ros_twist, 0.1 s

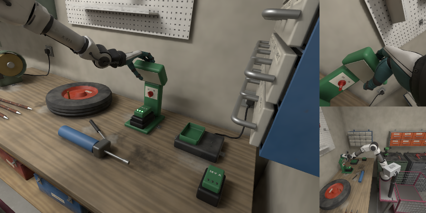R 997 -219 301, 54 -45 -71, 80 3 60, 84, tips 15 -2 124, 22 97 125, 4 96 125, -13 96 122. Camera 278 -669 549, 79 39 -47, 48 -88 7

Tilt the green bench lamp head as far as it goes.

twist: {linear: {x: -0.050, y: 0.005, z: -0.045}, angular: {x: 0.10, y: -0.53, z: -0.06}}
gripper: {position: 0.080}
thumb: {thumb_x: 0.000, thumb_y: 0.000, thumb_z: 0.000}
index: {index_x: 0.000, index_y: 0.000, index_z: 0.000}
middle: {middle_x: 0.000, middle_y: 0.000, middle_z: 0.000}
ring: {ring_x: 0.000, ring_y: 0.000, ring_z: 0.000}
